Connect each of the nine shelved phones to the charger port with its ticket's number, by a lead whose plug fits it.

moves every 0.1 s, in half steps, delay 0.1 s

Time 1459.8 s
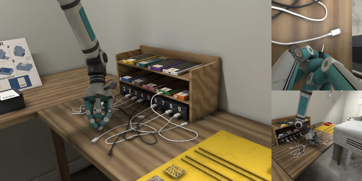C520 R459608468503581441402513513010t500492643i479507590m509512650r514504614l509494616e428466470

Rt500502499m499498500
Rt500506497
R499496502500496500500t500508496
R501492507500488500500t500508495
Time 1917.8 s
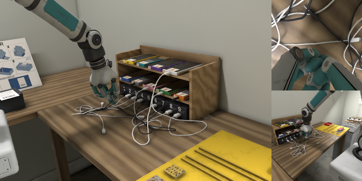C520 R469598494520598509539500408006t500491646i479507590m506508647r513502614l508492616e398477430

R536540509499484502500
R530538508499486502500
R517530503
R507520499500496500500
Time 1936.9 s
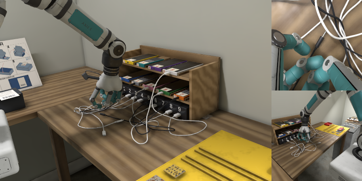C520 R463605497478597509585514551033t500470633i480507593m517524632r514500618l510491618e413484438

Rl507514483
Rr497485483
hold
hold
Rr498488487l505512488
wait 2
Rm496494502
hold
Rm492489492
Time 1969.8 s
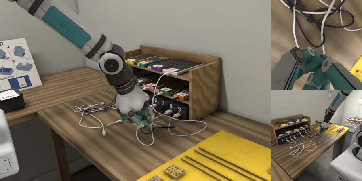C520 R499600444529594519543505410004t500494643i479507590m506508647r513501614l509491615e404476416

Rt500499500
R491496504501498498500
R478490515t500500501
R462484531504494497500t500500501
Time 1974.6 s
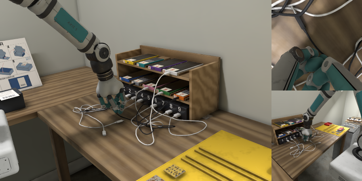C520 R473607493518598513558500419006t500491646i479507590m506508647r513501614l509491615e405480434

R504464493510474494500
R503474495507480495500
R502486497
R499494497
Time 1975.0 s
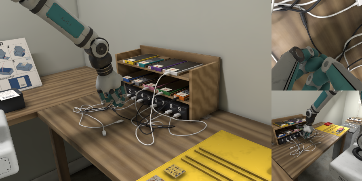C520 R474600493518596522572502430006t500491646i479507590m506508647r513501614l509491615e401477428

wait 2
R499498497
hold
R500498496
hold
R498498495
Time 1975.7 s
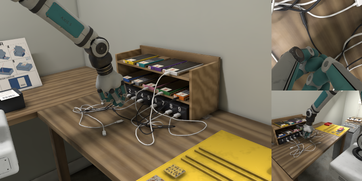C520 R474600493518596522572502430006t500491646i479507590m506508647r513501614l509491615e401477428

R498498495500498500500
R499498497
hold
R501500503501494498500
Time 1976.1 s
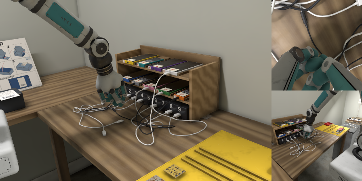C520 R474600492518596522572502431006t500491646i479507590m506508647r513501614l509491615e401477428

R501502507500486496500
R500504512501476494500
R501506514502468492500
R503508515502466492500
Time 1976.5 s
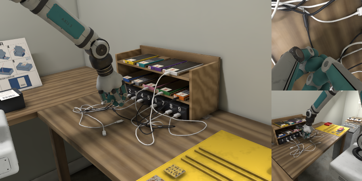C520 R475601495518595526583499444006t500491646i479507590m506508647r513501614l509491615e402477429

R503508515502466492500
R502506517505466491500
R502506517505468491500
R503508515505466491500
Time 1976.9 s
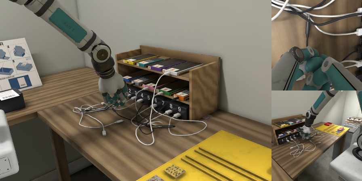C520 R475603499517593532593495464006t500491646i479507590m506508647r513501614l509491615e404478430

R503510515505466491500
R503514515503468490500
R502518513503470490500
R501520507504476493500
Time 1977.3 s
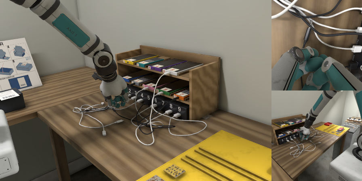C520 R476606503514591538599489488006t500491646i479507590m506508647r513501614l509491615e407480432

R499518502502486497500
R498516499501494498500
R495510497
R491504491497496501500
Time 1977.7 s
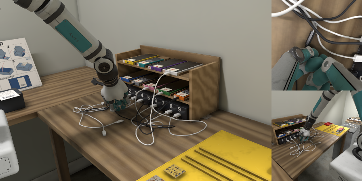C520 R476610504513591540599487497006t500491646i479507590m506508647r513501614l509491615e410482434

R486500488497494501500
R484498484496492503500
R482498483494488503500t500501499
R480498482492486502500
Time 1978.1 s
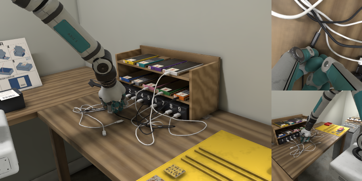C520 R473611502510592538599488503006t500491646i479507590m506508647r513501614l509491615e409481434

R480498482493488501500
R483496486495490502500
R490494490496490503500
R500490496496492503500t500499501
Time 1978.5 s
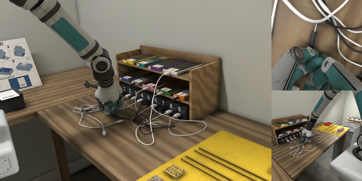C520 R469610499505594534599490513005t500492645i479507590m506508647r513501614l509491615e408480433

R505480498494494506500
R507464495491490511500
R509450489489486516500
R505452487489486516500
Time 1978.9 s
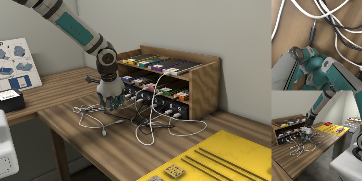C520 R470603498495596528598499521006t500491646i479507590m506508647r513501614l509491615e408480432

R504464489490490513500
R501480494
R499494497499498502500
hold
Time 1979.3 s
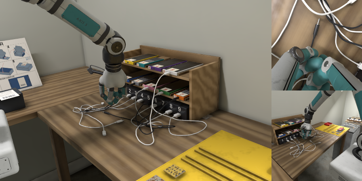C520 R470599496488597523596505526006t500491646i479507590m506508647r513501614l509491615e409481432

R501498498
R498496499500498500500t500504495i512496529m496494490r492494509l493507511
R494492503501486503500t500501488i563480562m500499490r486505517l435487537
R486486508500472504500t500497487i626459541m502502489r485508514l386471516
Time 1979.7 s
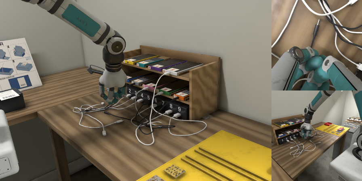C520 R470598497487596523596506528001t500493644i481506602m504506642r511502622l505492623e409481432

R484486512499468506500t500495491m504505492r486509507l392470506
R484486512498470503500t500498491m505503495r486509505l414479484
R490490506499480502500t500491498i532490484m505504495r488514506l469495483
Rt500489498i513496491m505506496r489512502l486499490
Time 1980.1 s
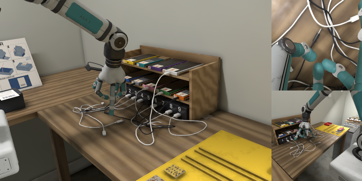C520 R466595499479596518586509549017t500483634i602467638m510515635r494513632l393464634e410482435

Rt500489500i510497491m506508497r490510501
Rt500491499m506508499r492508500
Rt500494500
Ri503499498r497502500
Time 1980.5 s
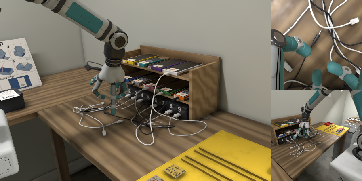C520 R466595499479596518586509550041t500471632i611464630m517523632r484523632l387463629e411482435

Ri501500500
Rr499500500
Ri499500501
hold
hold
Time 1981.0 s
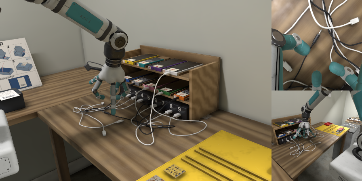C520 R466596499479596518586509550044t500470633i613463629m518524632r482524632l387463629e411482435

Rr504494503l500500499
Ri488504510l512504510
Ri486505511r503496504l515505512
Ri479507515r500501505l521507514
Ri478507512r498503505l522507512
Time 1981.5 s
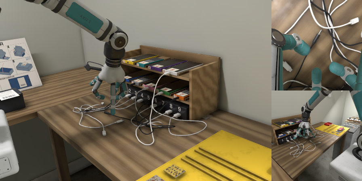C520 R466596499479596518586509550040t500470633i602467638m518524632r486519636l398467638e411482435

Ri477507511r497504505l523508511
Ri477508509r497504505l523508508
Ri476508506r497504505l524508506
Ri476508505r497504504l524508504
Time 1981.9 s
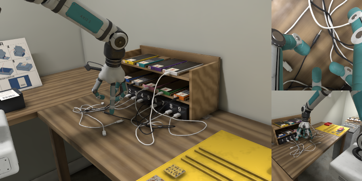C520 R466596499479596518586509550044t500470633i579474650m518524632r483524642l422475650e411482435

Ri476508503l522507502
Ri476508500l518506500
Ri476508498l513504499
Ri476508496l509503498
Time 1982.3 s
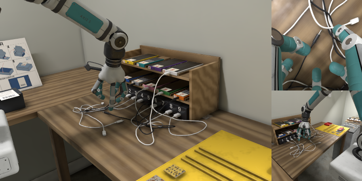C520 R466596499479596518586509550046t500471633i550484655m518524632r480527646l449483654e411482435

Ri477507494l508502497
Ri477507492l507502497
Ri478507490l507502497
Ri479507489l506502496
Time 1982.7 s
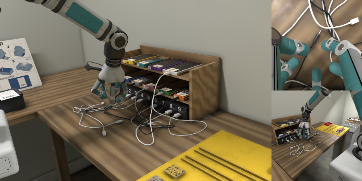C520 R466596499479596518586509550047t500470633i518494648m518524632r480527646l461487650e411482435

Ri481507487l505502497
Ri482506486
Ri483505484
Ri485505483
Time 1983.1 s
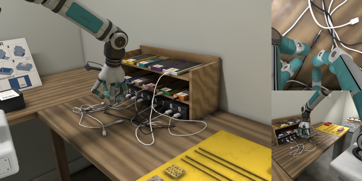C520 R466596499479596518586509550047t500470633i495502633m518524632r480527646l466489647e411482435

Ri487504483
Ri492503486
Ri495502489
Ri498501491
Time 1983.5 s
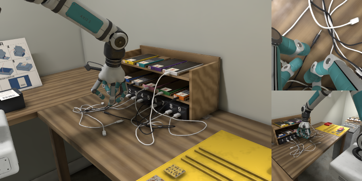C520 R466596499479596518586509550047t500470633i481506615m518524632r480527646l467489647e411482435

Ri499500492
Ri500500492
Ri500500492
Ri500500492
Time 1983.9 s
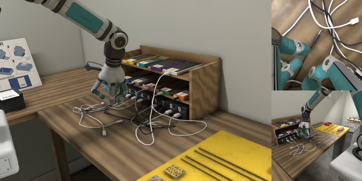C520 R466596499479596518586509550047t500470633i479507603m518524632r480527646l467489647e411482435

Ri501500492
Ri501500494
hold
Rr507491501l510503500
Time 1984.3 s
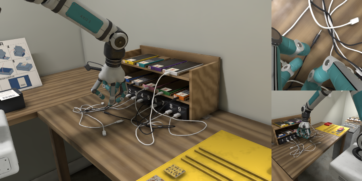C520 R466596499479596518586509550047t500470633i480507594m518524632r480527646l467489647e411482435

Rr506492502l510503502
Rr512483490l520507491
Rr512483490l520507490
Rr512483488l520506489
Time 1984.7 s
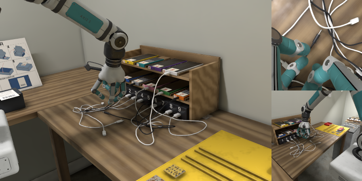C520 R466596499479596518586509550036t500470633i480507593m518524632r489515643l482494644e411482435

Rr511485486l518505487
Rr510485485l517506486
Rr508485485l515508485
Rr505485484l514510484
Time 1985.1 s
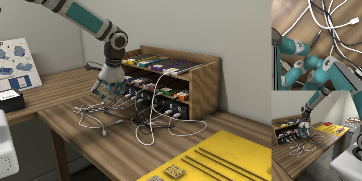C520 R466595499479596518586509550028t500470633i480507593m518524632r504504631l500494633e411482435

Rr504484484l513511484
Rr502484483l512512484
Rr501484483l511512483
Rr500484483l510513483
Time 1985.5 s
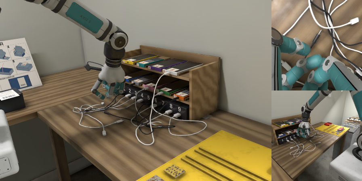C520 R466596499479596518586509550031t500471634i480507593m518524632r511502624l507493626e411482435

R499504497501500503500r499483483l510513483
R501534498501500514500r498484483l509513483
R502560497502502522500r498484483l509514483
R502546497500502516500r498484483l508514483
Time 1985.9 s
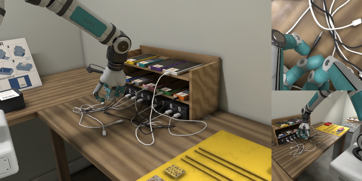C520 R466603499470594518585517549034t500470633i480507593m518524632r514501619l510492620e417486438

R499514497r497484483l508514483
Rr497484483
Rr497484483l507514483
Rr498487487l506512487
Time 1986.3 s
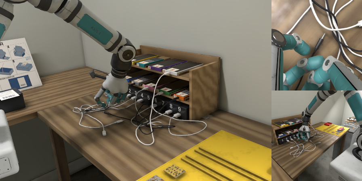C520 R466605499468593518585519549034t500470633i480507593m518524632r515500618l510492619e419487439

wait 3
Rm496494502
hold
Rm493490493
Rm492489492
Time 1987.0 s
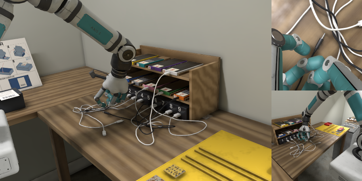C520 R466605499468593518585519549029t500470633i480507593m513518633r515501617l511492618e419487439

Rm492490491
Rm493490491
Rm493490491l506512487
Rm492491490r497488487
Rm492491490
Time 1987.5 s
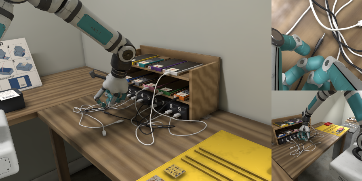C520 R466605499468593518585519549026t500470633i480507592m511514630r515500616l511491617e419487439

Rm492491490l505512488
Rl505512488
Rm492491490
R499500497m496496496r499495495l503505495
R496508500501498498500
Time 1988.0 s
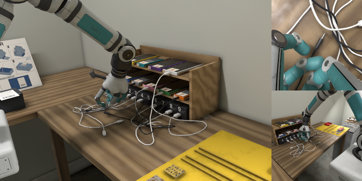C520 R466605499468593518585519549024t500470633i479507591m510512630r515500615l510491616e419487439

R489520503
R484530505500496500500m496496496l503505495
R483534506
R486528504
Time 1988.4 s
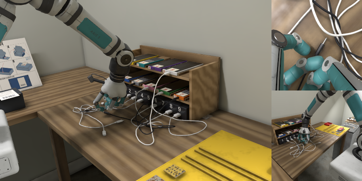C520 R463611501468593518584519551024t500470633i479507591m510512630r515500615l510490617e420489441

R490520501
R496512500
R498506499
R499502497501498498500
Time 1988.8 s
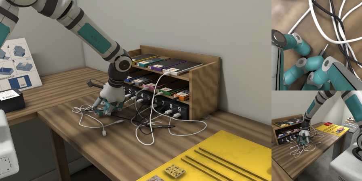C520 R462615501468593518584519551024t500470633i479507591m510512630r515500615l510490617e421490443

hold
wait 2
Rt500503504
hold
Rt500504502
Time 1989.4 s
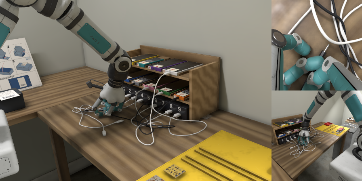C520 R462615501469593518584518552023t500471635i479507591m510512630r515500615l510490617e421490442

Rt500510496
R500500500t500510496
Rt500510496
Rt500509495
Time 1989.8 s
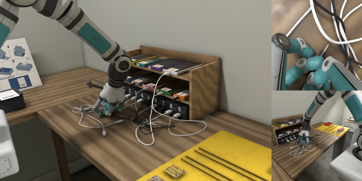C520 R462615501469593518584518552017t500480633i479507591m510512630r515500615l510490617e421490443

Rt500508496
Rt500508496
Rt500509495l502505495
Rt500509495
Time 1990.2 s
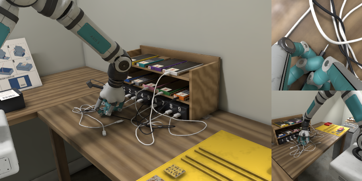C520 R462615501469593518584518552013t500486631i479507591m510512630r515501615l510491616e421490443

Rt500509494l502505495
Rt500509494
Rt500509494
Rt500509494l502505495
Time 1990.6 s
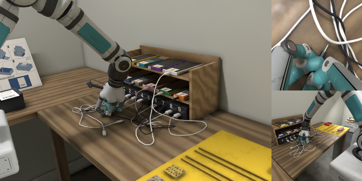C520 R462615501469593518584518552010t500490631i479507591m510511630r515501615l510491616e421490443

Rt500509494r499494495
Rt500509494
hold
R499500497t500509494m496496496r499494495
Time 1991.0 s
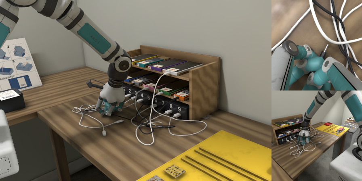C520 R462615501469593518584518552010t500492632i479507591m510512630r515501615l510491616e421490443

R501502498
Rt500509494l502505495
Rm497498498
Rr499494495
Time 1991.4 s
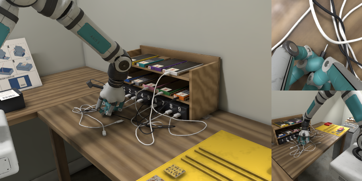C520 R462615501469593518584518552009t500493632i479507590m510512631r515502615l510492616e421490443

R502498497t500509494
R503492495r499494495l502505495
R501478494t500509494m498497497
R500468496t500509494
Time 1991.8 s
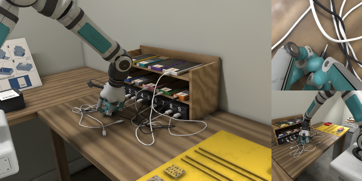C520 R463614501469593518584518552009t500494633i479507590m510513631r515502615l510492616e421490442

R500476496
hold
Rm497495496
R498498499
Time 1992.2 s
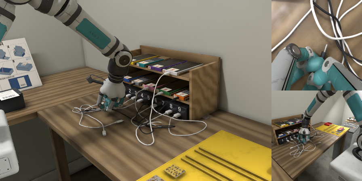C520 R463610500469593518584518552009t500495633i479507590m511514632r515502615l510492616e419488441

hold
hold
R500490496501500503500
R498482492
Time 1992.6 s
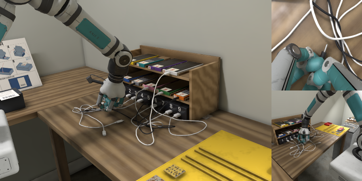C520 R463610501469593518584518552008t500496633i479507590m511514631r515502615l510492616e419488441

R492474489503502502500
R487468486504502505500
R481470485504500505500m497496497r499494495
R477476487504500505500
